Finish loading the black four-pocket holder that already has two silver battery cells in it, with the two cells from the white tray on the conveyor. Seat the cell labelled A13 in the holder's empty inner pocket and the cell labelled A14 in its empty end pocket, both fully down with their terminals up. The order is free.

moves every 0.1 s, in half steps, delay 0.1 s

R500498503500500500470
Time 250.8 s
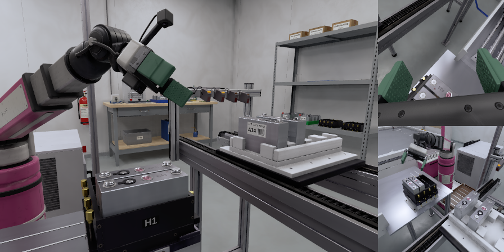C509 R497503352576547455472461412094e440488386

R503498506497498503500
R508498511493494507500
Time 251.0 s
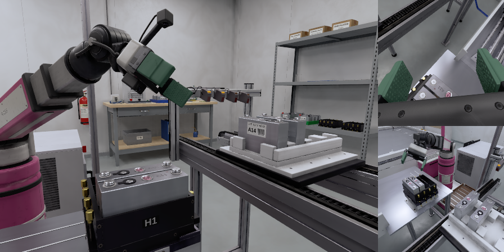C509 R497503352576547455472461412094e440488386

R517498520490488513500
R524500527484484518500
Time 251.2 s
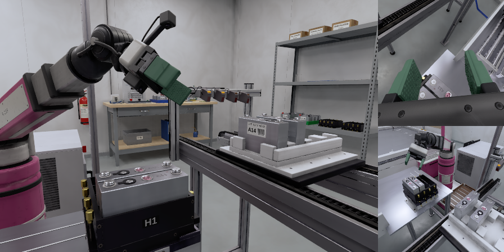C509 R498503353575548455476458413064e441488386

R528502532481480521500
R531502534480478522500
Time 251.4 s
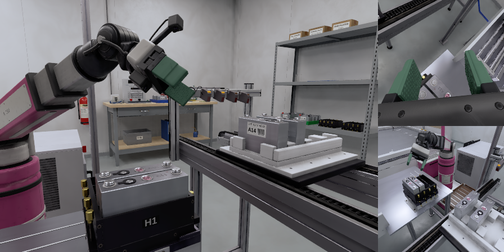C509 R501503356575551457484451414064e443487388

R531502534480478522500
R531502534480476522500
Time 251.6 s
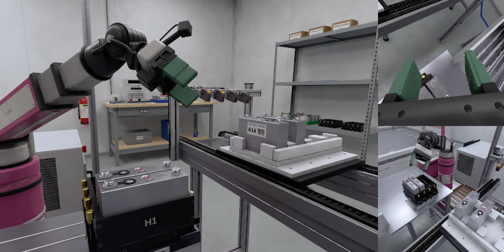C509 R504504359574554459495444417064e447486390

R531502534480476522500
R531500534480476522500
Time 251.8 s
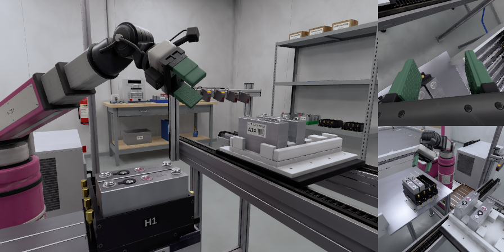C509 R506504362573556461504439421064e450485392

R531500534480474522500
R531502537481474521500
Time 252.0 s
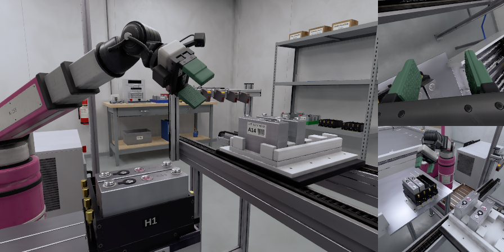C509 R509505365572559463516434426064e453484394

R529502536481474521500
R529502536481472521500
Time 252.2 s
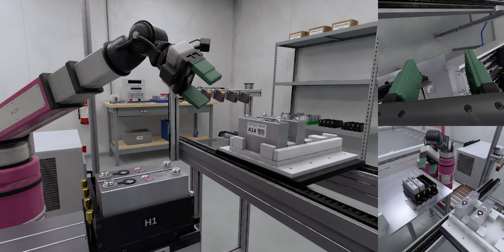C509 R513505370570563466530430435064e457483396

R532500536483472520500
R531500534483472517500
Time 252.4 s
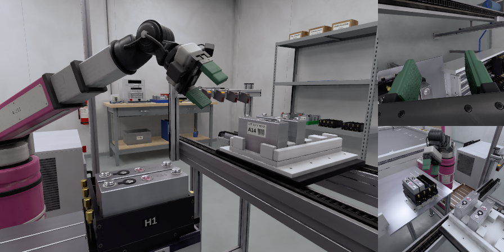C509 R516505374568566468542429444064e461482398

R531502534481472518500
R529502536481470518500
